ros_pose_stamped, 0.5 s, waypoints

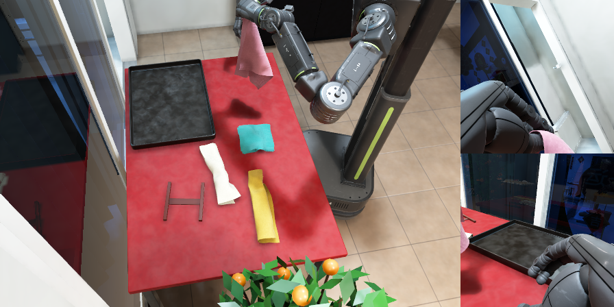R 527 -53 183, -20 58 -79, 84 52 17, 30, tips 13 18 104, 20 61 105, 6 61 105, -8 35 54, -19 34 49. L 496 153 422, 36 -52 -77, -76 32 -57, 0, tips 11 -34 105, 21 -41 105, 3 -40 106, -8 -36 47, -18 -35 43. Base. Camera 293 1263 1161, 13 -58 -81, -97 -23 1
right_pose: {position: {x: 0.5267, y: -0.0527, z: 0.1830}, orientation: {x: -0.436, y: -0.839, z: -0.224, w: 0.235}}
right_gripper: {position: 0.0302}
right_thumb: {thumb_x: 0.0129, thumb_y: 0.0180, thumb_z: 0.1042}
right_index: {index_x: 0.0200, index_y: 0.0609, index_z: 0.1052}
right_middle: {middle_x: 0.0056, middle_y: 0.0606, middle_z: 0.1048}
right_ring: {ring_x: -0.0084, ring_y: 0.0345, ring_z: 0.0543}
right_little: {little_x: -0.0186, little_y: 0.0335, little_z: 0.0485}
left_pose: {position: {x: 0.4962, y: 0.1528, z: 0.4220}, orientation: {x: -0.477, y: 0.811, z: -0.338, w: 0.026}}
left_gripper: {position: 0.0000}
left_thumb: {thumb_x: 0.0111, thumb_y: -0.0345, thumb_z: 0.1050}
left_index: {index_x: 0.0207, index_y: -0.0411, index_z: 0.1053}
left_middle: {middle_x: 0.0029, middle_y: -0.0396, middle_z: 0.1059}
left_ring: {ring_x: -0.0081, ring_y: -0.0360, ring_z: 0.0469}
left_little: {little_x: -0.0183, little_y: -0.0352, little_z: 0.0425}
base: {forward: 0.0000, left: 0.0000, turn_left: 0.000}

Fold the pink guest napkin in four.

right_pose: {position: {x: 0.5263, y: -0.0648, z: 0.1905}, orientation: {x: -0.428, y: -0.834, z: -0.236, w: 0.257}}
right_gripper: {position: 0.0306}
right_thumb: {thumb_x: 0.0128, thumb_y: 0.0179, thumb_z: 0.1047}
right_index: {index_x: 0.0201, index_y: 0.0607, index_z: 0.1053}
right_middle: {middle_x: 0.0052, middle_y: 0.0608, middle_z: 0.1054}
right_ring: {ring_x: -0.0084, ring_y: 0.0335, ring_z: 0.0555}
right_little: {little_x: -0.0180, little_y: 0.0335, little_z: 0.0500}
left_pose: {position: {x: 0.4962, y: 0.1530, z: 0.4221}, orientation: {x: -0.477, y: 0.811, z: -0.338, w: 0.026}}
left_thumb: {thumb_x: 0.0133, thumb_y: -0.0482, thumb_z: 0.1001}
left_index: {index_x: 0.0185, index_y: -0.0363, index_z: 0.1035}
left_middle: {middle_x: 0.0040, middle_y: -0.0330, middle_z: 0.1026}
left_ring: {ring_x: -0.0082, ring_y: -0.0358, ring_z: 0.0471}
left_little: {little_x: -0.0179, little_y: -0.0344, little_z: 0.0433}
base: {forward: -0.0002, left: 0.0006, turn_left: 0.000}
